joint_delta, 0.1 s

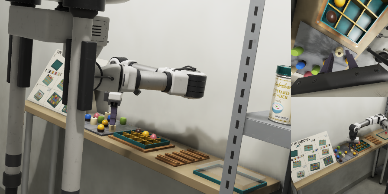R joints 31 89 -89 127 -90 91 -39, 562 205 52, 0 0 -100, -71 -70 0, 38. Torso joints 635. Camera -502 -987 440, 71 69 -17, 71 -70 12

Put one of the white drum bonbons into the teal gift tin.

R500494486500486493500500
